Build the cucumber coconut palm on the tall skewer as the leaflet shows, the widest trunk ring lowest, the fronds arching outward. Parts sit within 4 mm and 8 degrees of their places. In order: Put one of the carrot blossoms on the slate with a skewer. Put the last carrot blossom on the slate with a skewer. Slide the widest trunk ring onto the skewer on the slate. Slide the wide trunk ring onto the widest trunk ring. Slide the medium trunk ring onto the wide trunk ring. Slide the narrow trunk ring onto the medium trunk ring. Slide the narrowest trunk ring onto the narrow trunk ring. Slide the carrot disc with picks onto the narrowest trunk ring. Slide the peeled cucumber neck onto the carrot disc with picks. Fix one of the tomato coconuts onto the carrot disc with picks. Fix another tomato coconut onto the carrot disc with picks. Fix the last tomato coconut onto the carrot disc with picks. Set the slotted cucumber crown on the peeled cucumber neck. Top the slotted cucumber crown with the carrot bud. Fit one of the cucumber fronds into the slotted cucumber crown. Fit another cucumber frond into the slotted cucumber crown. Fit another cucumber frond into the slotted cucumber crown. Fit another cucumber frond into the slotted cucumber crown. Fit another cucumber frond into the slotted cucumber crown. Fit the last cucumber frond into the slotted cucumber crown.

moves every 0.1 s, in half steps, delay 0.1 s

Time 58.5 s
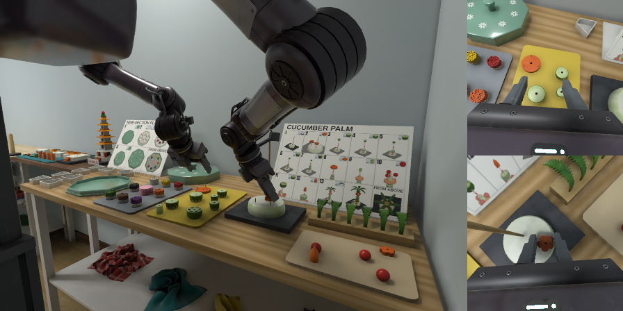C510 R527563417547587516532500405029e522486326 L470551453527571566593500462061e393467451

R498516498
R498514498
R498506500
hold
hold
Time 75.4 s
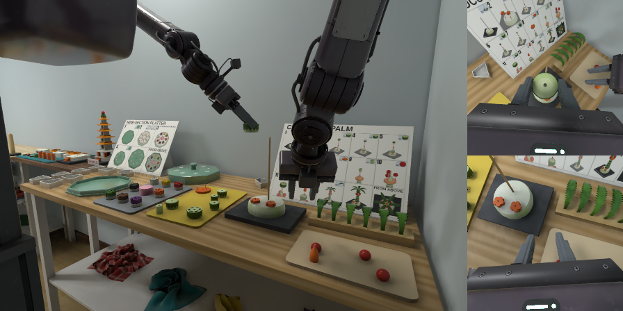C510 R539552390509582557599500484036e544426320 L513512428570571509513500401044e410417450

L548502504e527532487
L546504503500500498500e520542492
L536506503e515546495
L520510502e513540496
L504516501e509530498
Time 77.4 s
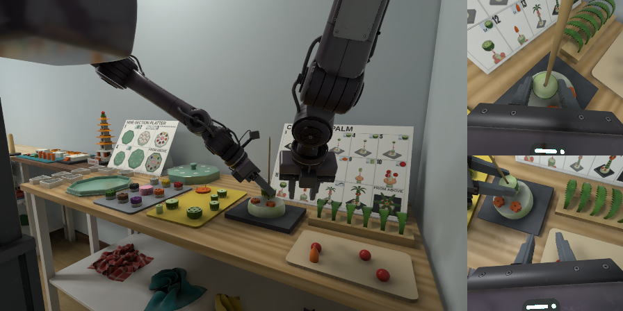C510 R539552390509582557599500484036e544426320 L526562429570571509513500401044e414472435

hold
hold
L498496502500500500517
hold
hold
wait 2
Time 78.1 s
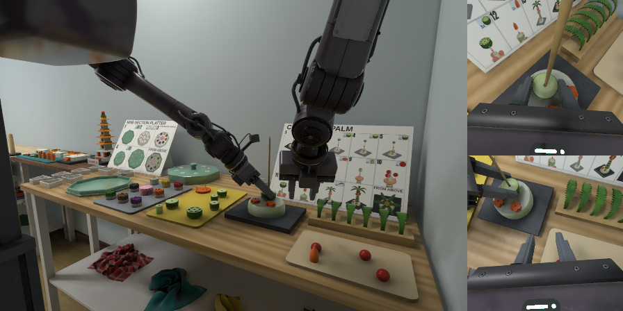C510 R539552390509582557599500484036e544426320 L526564429570571509513500401044e414473433

hold
L495496495
L485492495
L473488494
L454482495
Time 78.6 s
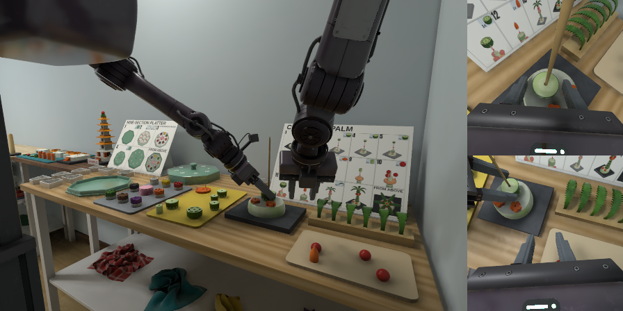C510 R539552390509582557599500484036e544426320 L525563429570571509513500401061e413472435

L438478494
L427484498500496500500
L418492502500494500500
L407500506500492500500
L398502512500490500495
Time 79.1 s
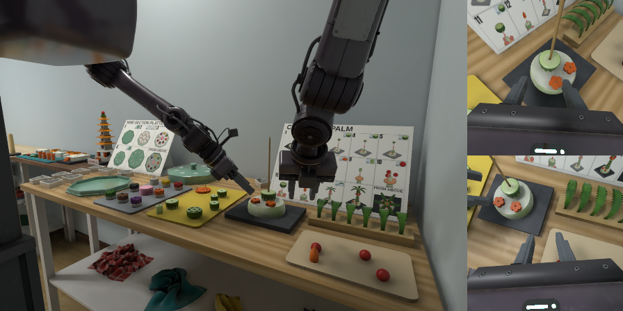C510 R539552390509582557599500484036e544426320 L508560428570571511515500401061e399469447

L393504513500488500500
L391506513500488500500
L391508513500488498500
L391506513500488498500e409506506
L391506513500488500500e391518492
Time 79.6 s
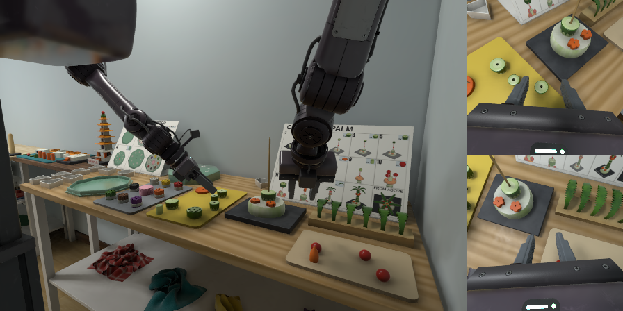C510 R539552390509582557599500484036e544426320 L480561432568571518526500403056e378467454

L393506513500488500500e389520484
L400506512500488500500e400514478
L412506511500490500500e410510472
L437504508500494498500e437504477
L460502504500496498500
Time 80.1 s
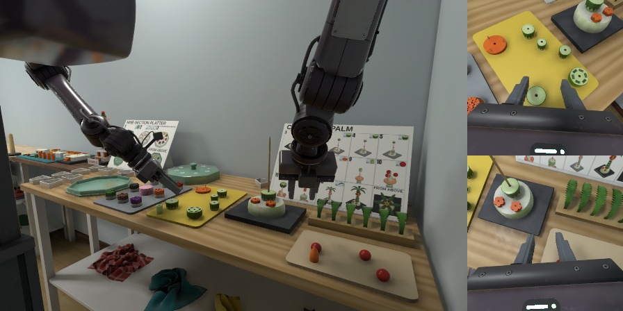C510 R539552390509582557599500484036e544426320 L452562435566571526536500407056e350470450

L484500501
hold
hold
L496500499
L496500501
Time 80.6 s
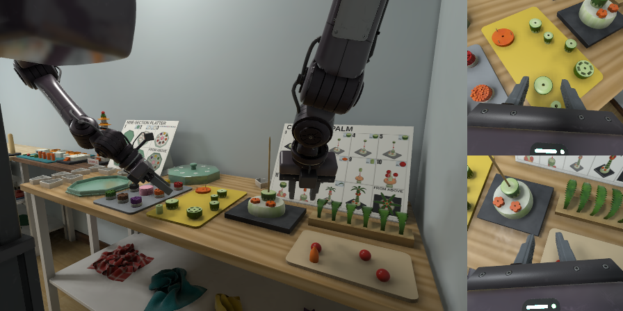C510 R539552390509582557599500484036e544426320 L448563436566570527538500407056e345470449

L502506502
L507514505
L511526506502500502500
L511532506
L505532503
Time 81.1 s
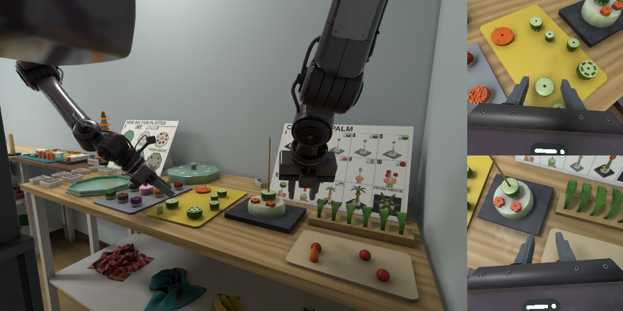C510 R539552390509582557599500484036e544426320 L449566437565571527538500408056e348472448

L502528500
L498524500
L496518499
L498510500
hold
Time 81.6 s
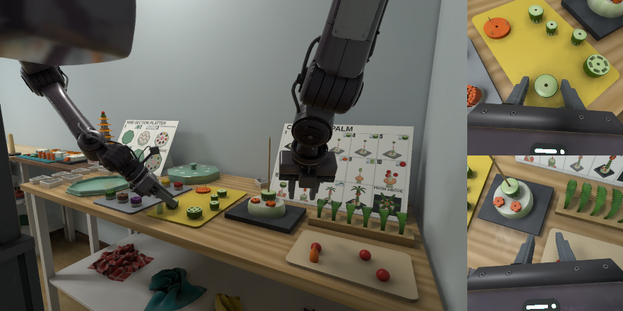C510 R539552390509582557599500484036e544426320 L450574438565571527538501408056e351476447

hold
L498498498500500500482
hold
hold
hold
hold
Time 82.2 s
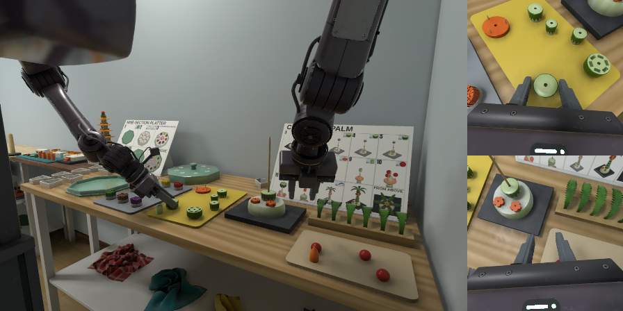C510 R539552390509582557599500484036e544426320 L450574438565571527538501408041e352476447

hold
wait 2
L496488499
L500474500
L513456498
L530444494500504500500
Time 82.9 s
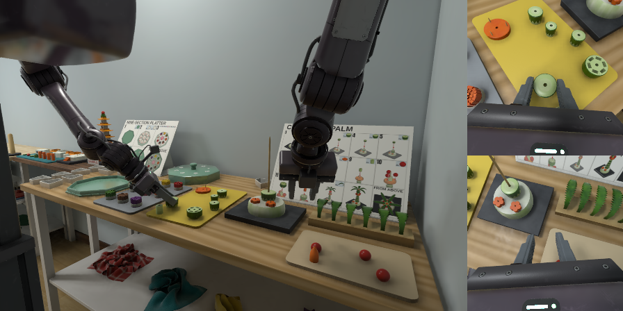C510 R539552390509582557599500484036e544426320 L451572438565571527538501407039e351475447

L551436488500506500500
L570432487500508498500
L574432486500510500500
L574432486500510500500
L572430486500508500500e549484518
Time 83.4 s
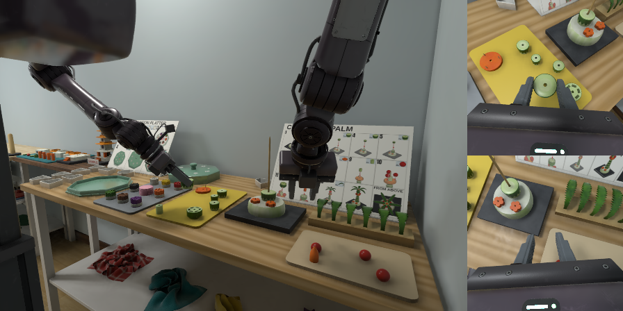C510 R539552390509582557599500484036e544426320 L466555435567571523532501405039e356471451

L572430486500508500500
L574430486500510500500
L574432486498510500500
L572432486498508500500
L572430486500508500500
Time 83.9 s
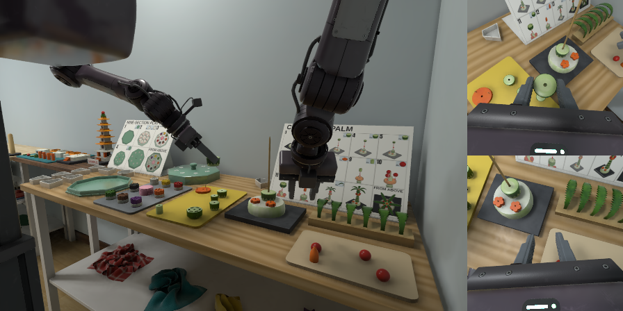C510 R539552390509582557599500484036e544426320 L487536432568571517524500403039e370468455

L572430486500510500500
L572432486500510500500
L566436487500508500500
L557444489500506500500
L538460491500504500500
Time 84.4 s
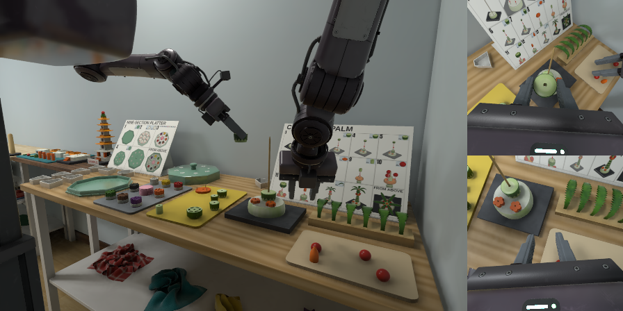C510 R539552390509582557599500484036e544426320 L507518429569571511516500401039e388464454

L522476494500504498500
L507488497
hold
hold
L498498498
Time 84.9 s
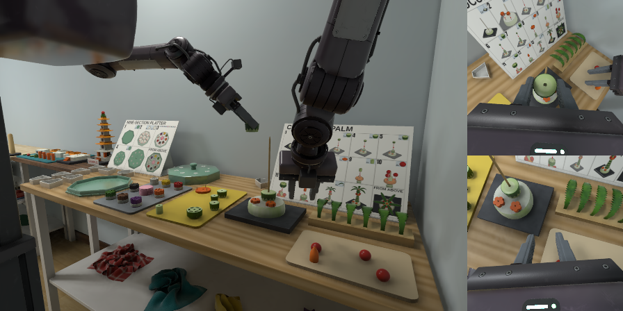C510 R539552390509582557599500484036e544426320 L513512427570571510513500401039e394462453

L500498498
L510500500
L522500502
L536502503502500500500
L546502503
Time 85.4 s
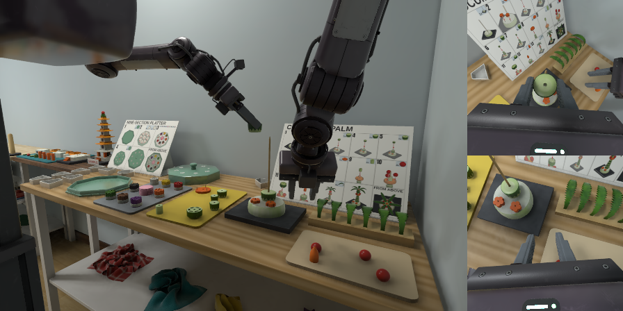C510 R539552390509582557599500484036e544426320 L516513428570571510513500401039e397461452

L544506505
L532508504500500500500
L516514501
L502520500500500500500
L496526499
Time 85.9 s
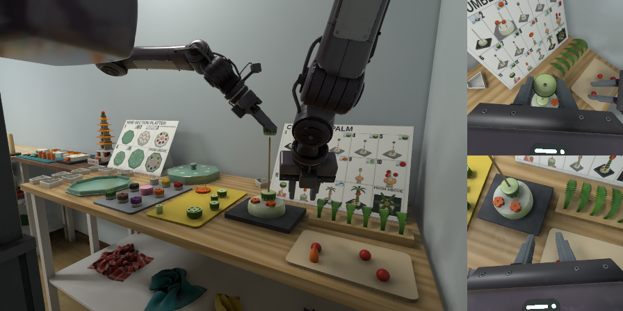C510 R539552390509582557599500484036e544426320 L527515429570571510513501401039e405461448

L496532499
L496552499
L498570500
L498580502
L498582502
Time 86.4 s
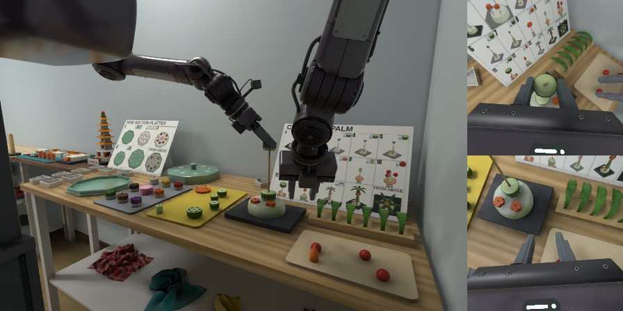C510 R539552390509582557599500484036e544426320 L527528429569571510513501401039e406465445

L498584502
L498584502
L498574502
L498562502
L498544502
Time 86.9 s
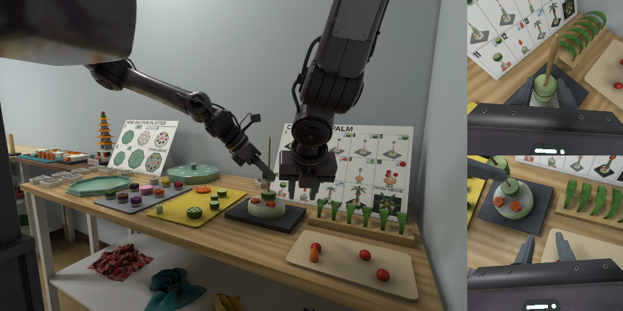C510 R539552390509582557599500484036e544426320 L527551429569571510513501401039e408473438

L498526502
L498510502
L498502502
hold
hold
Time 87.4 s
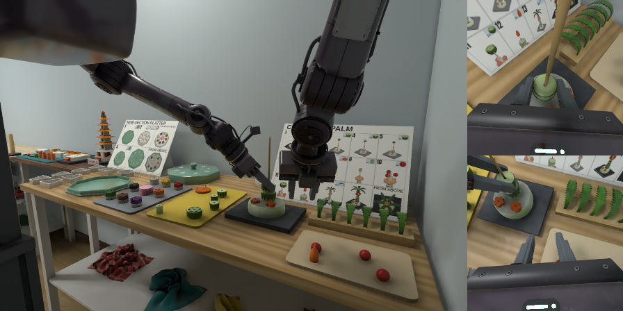C510 R539552390509582557599500484036e544426320 L527558429570571510513501401039e410475435

L498498500500500500500
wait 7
L498498500500500500516
hold
hold
hold
hold
hold
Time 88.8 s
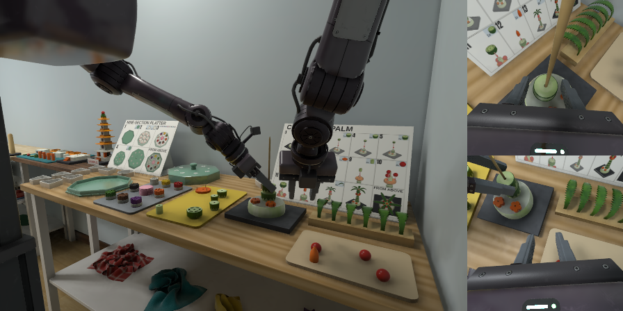C510 R539552390509582557599500484036e544426320 L527558429570571510513501401055e410475435

L493496496
L482494498
L470488498500498500500
L452482494
L439480498500498500500
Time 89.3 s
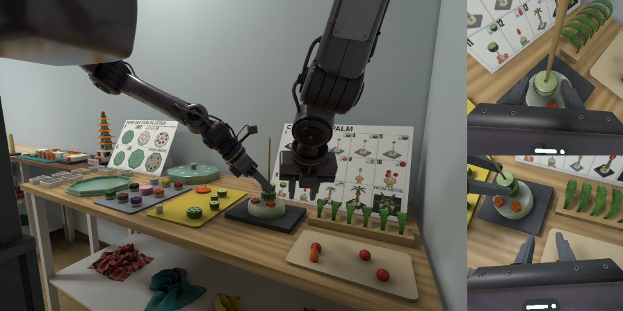C510 R539552390509582557599500484036e544426320 L524557429569571510513501401055e407475438

L436490516500490500500
L438500536500482500500
L437512561500474500500
L433520578500466500495
L428524583500462500500
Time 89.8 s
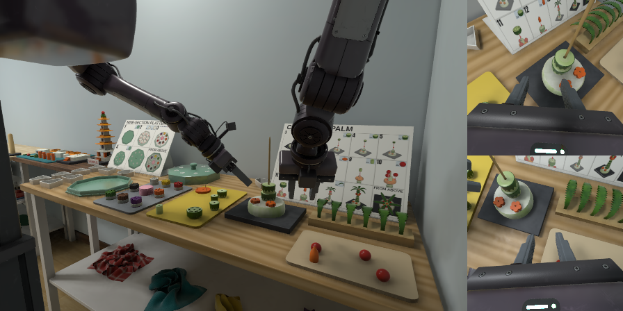C510 R539552390509582557599500484036e544426320 L507556436567571519526501404055e392475446

L426522583500462498500
L432520576500466498500
L442518564500470500500
L460512545500478500500
L474506527500488500500
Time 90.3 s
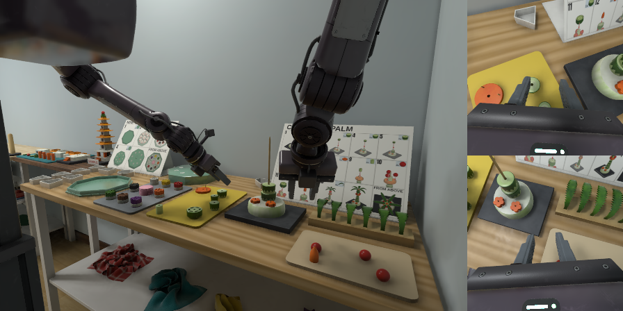C510 R539552390509582557599500484036e544426320 L489562458558571540556500417050e380477448

hold
L496498501502498500500
hold
hold
hold
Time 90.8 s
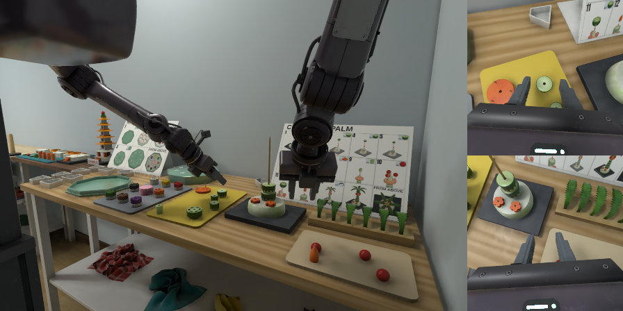C510 R539552390509582557599500484036e544426320 L486563461555571544561501421050e378478448

L498500500
L502506502
L507514507500502498500
L511522508
L511530508498500498500
L507532505
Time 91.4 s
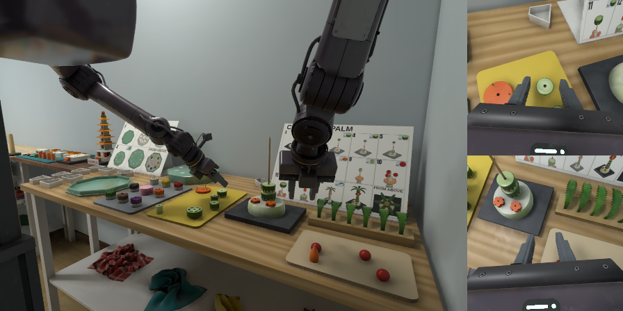C510 R539552390509582557599500484036e544426320 L488566463556571543560500420050e381479446

L502528502
L498522500
L496518499
hold
hold
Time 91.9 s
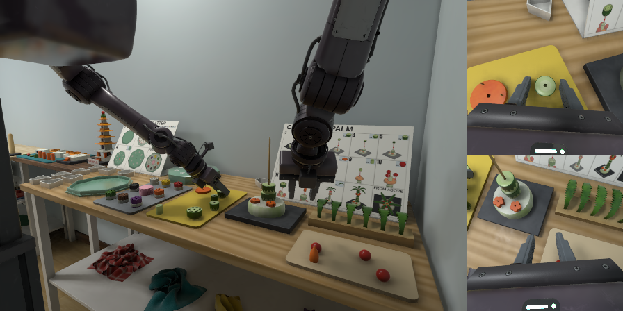C510 R539552390509582557599500484036e544426320 L489574464557571543561499421050e384482443

L498498498
L498498500500500500482
hold
L498498500
hold
hold
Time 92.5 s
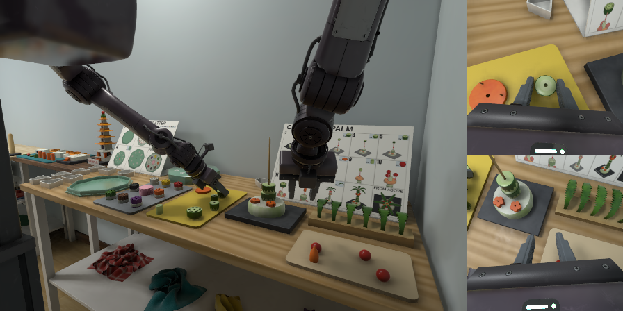C510 R539552390509582557599500484036e544426320 L489574464556571543561499421036e385482443

hold
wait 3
L498486498
L499468496500502500500
L509446485500506500500
L518430471500512500500
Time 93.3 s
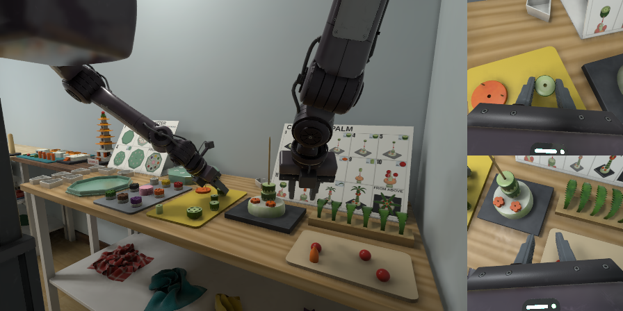C510 R539552390509582557599500484036e544426320 L489571463557571542560500420035e383481444

L529416457500518500500
L533412447500522500500
L540410441500524500500
L538410440500524500500
L538410440500524500500
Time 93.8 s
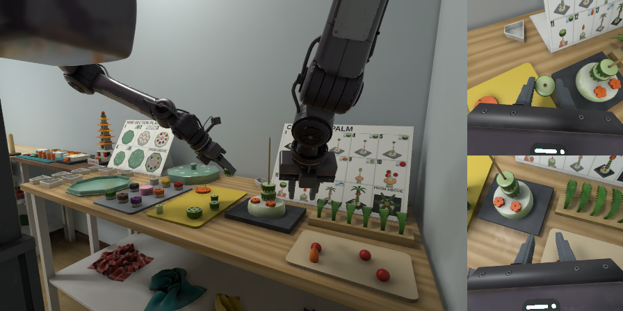C510 R539552390509582557599500484036e544426320 L498549451563571532546500411035e382473450

L538410442500524500500
L538408440500524500500
L536410442500524500500
L534416444500522500500
L530426451500518500500
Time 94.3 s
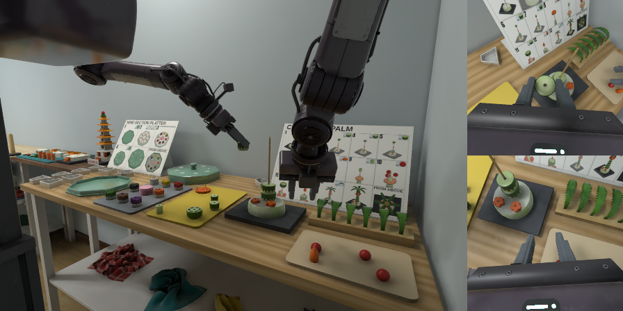C510 R539552390509582557599500484036e544426320 L509525436569571517524500403035e389466453

L521446465500514500500
L511466478498510500500
L504482491
hold
hold
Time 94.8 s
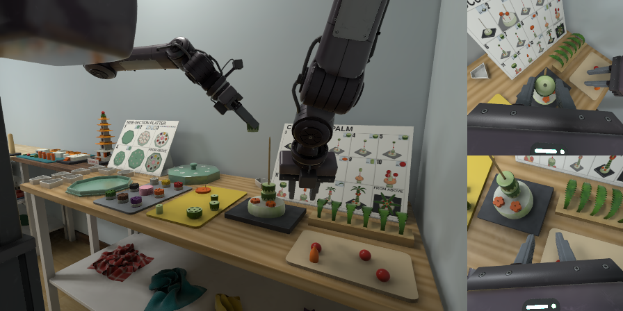C510 R539552390509582557599500484036e544426320 L514512427570571509513499401035e395462453

hold
L510500500
L524502501
L540504504
L548504506
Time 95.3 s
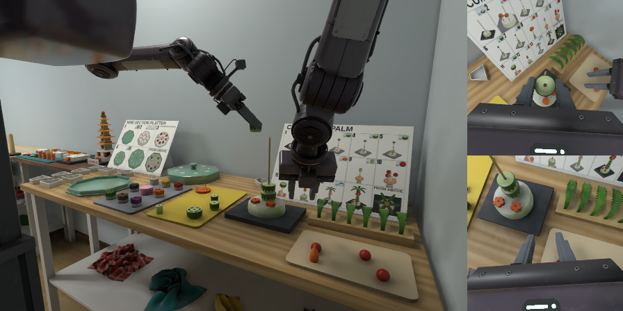C510 R539552390509582557599500484036e544426320 L517513428570571509513499401035e397462452

L540508504
L524512503502500498500
L508516500
L498522500
L496530499
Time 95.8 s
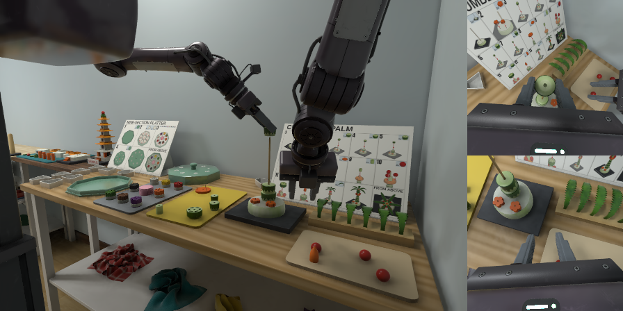C510 R539552390509582557599500484036e544426320 L527516429570571509513500401035e405462448

L498542498
L498562500
L496578499
L496586501
L496586499
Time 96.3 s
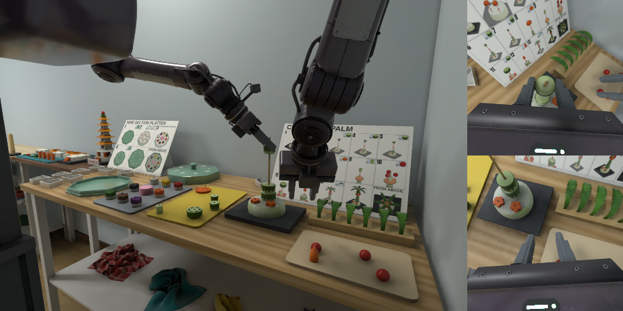C510 R539552390509582557599500484036e544426320 L527531429570571509513500401035e405467445

L496578499
L496566499
L496546499
L496528499
hold
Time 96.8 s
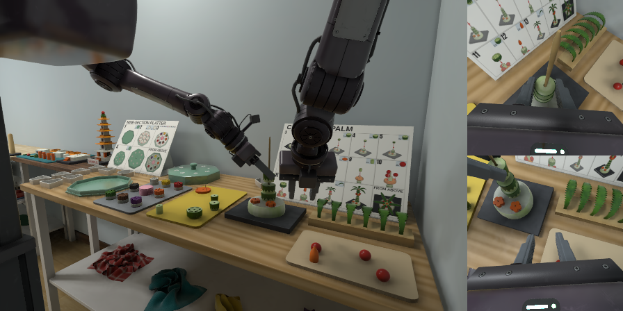C510 R539552390509582557599500484036e544426320 L527551429570570509513500401035e408473439

L498500500
hold
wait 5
L498498500500500500516
hold
hold
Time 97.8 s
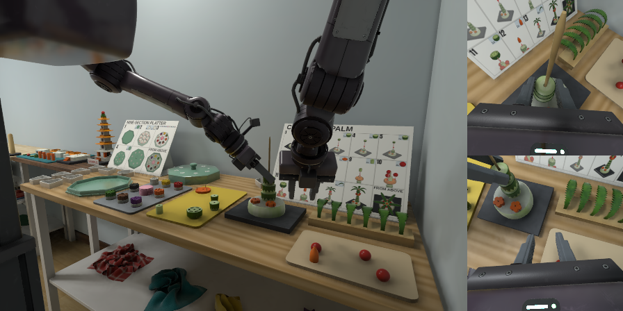C510 R539552390509582557599500484036e544426320 L527552429570570509513500401035e408474438

hold
hold
hold
L492496498
L482492496
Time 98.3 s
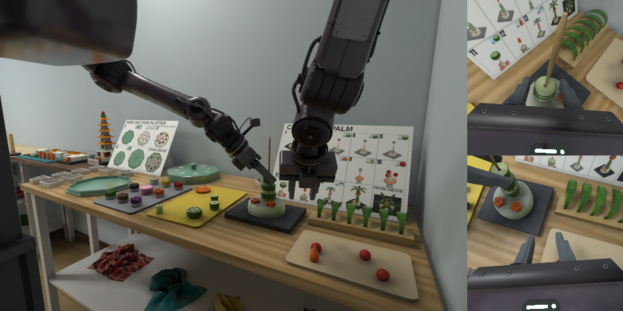C510 R539552390509582557599500484036e544426320 L527552429570570509513500401051e408474438

L466486495
L450482494
L440484496500502500500
L433494499500506500500
L426512503500510500500
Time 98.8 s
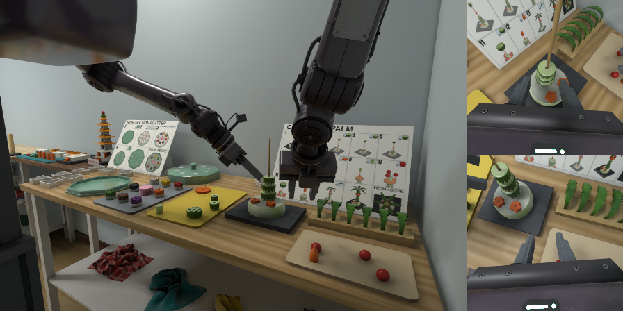C510 R539552390509582557599500484036e544426320 L515549428570570508512500401051e399473444

L418528510500516500500e434502523
L414536513500520500495e433500521
L411540515500520500500e435494520
L415538516500518498500e444492515
L424534513500516498500e451492511
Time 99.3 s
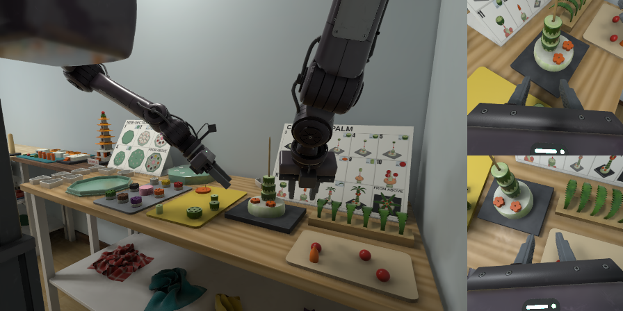C510 R539552390509582557599500484036e544426320 L493558431571571497496500400051e381472451

L441524511500514500500e464494507
L460516504500510500500e479496504
L477508502
L492502500500502500500
hold
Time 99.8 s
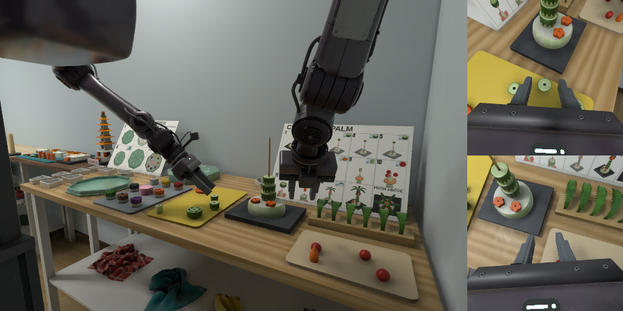C510 R539552390509582557599500484036e544426320 L481563434571570491487501401046e371470453

hold
hold
L502506498
L509514498
L513524496500498502500
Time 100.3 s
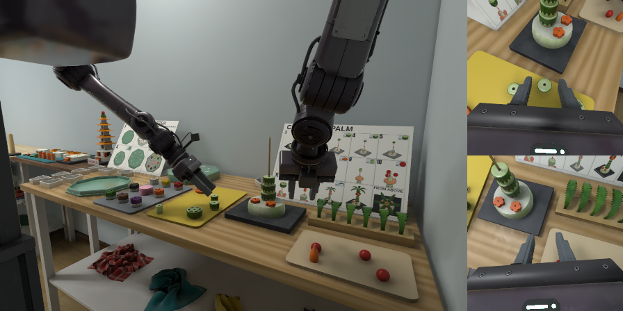C510 R539552390509582557599500484036e544426320 L482564433571570491487500401046e372471453

L513530498
L509532498
L502530498
L498524500
L496518499
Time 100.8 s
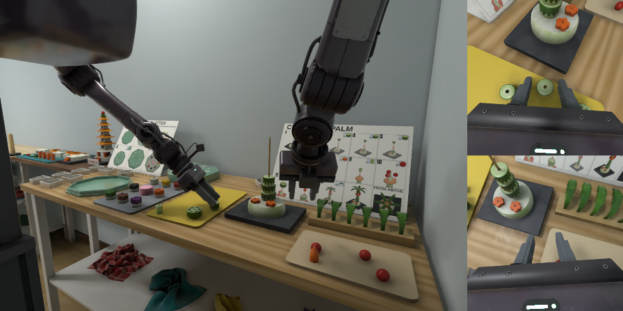C510 R539552390509582557599500484036e544426320 L485572433570571491488500401046e377475450

L496510499
hold
hold
L498498500500500500482
hold
hold
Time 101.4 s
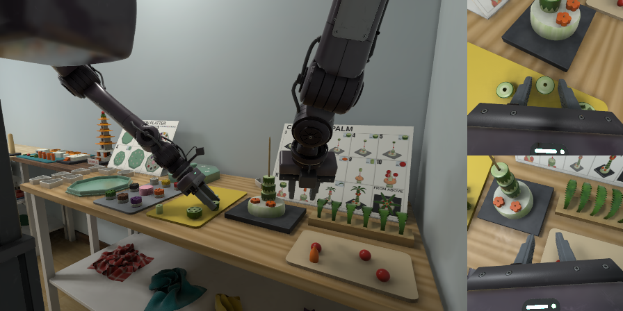C510 R539552390509582557599500484036e544426320 L485574433570571491487500401046e378477449

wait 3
L498498500500500500497
hold
hold
L496486497
L498472498
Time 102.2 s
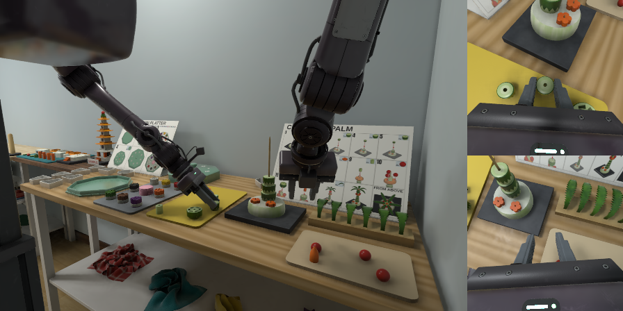C510 R539552390509582557599500484036e544426320 L485574433570571491487500401029e378477449

L508452500
L521434498
L534418495
L542410494
L546408493500502500500
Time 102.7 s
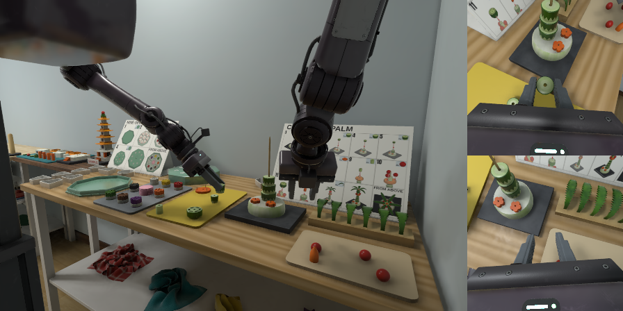C510 R539552390509582557599500484036e544426320 L491557433570571491488500401029e377470453

L546408493
L546406493
L546406493
L546406493
L546408493
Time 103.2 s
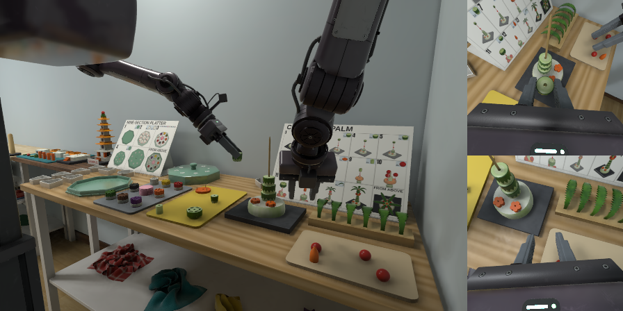C510 R539552390509582557599500484036e544426320 L504532431570571491487500401029e385460457

L542416494
L536426495
L525446497
L515466497
L505484497
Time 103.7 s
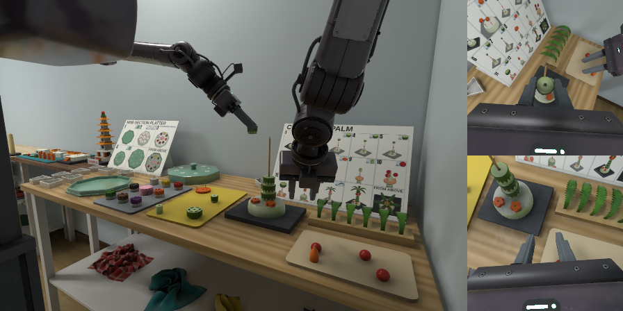C510 R539552390509582557599500484036e544426320 L514514430570571491487500401029e393451457

hold
L496498499
hold
L498498500
L509500498
L521500496
L534502493
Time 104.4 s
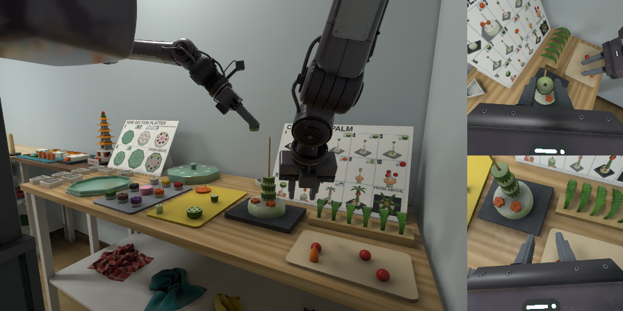C510 R539552390509582557599500484036e544426320 L516512430570571491487500401029e395450457

L542504492
L538508493
L525510495
L511514498
L500518498
